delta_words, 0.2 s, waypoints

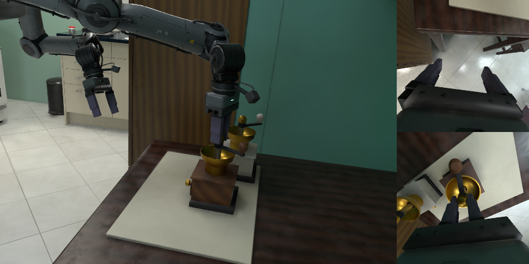R 81 333 843, 0 100 0, -54 0 -84, 24. L -303 396 1173, 37 88 -29, -37 -15 -92, 94. Camera 1281, 3 36 93, 100 -8 0

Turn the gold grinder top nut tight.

R right 0 cw 2 open 15 L right 0
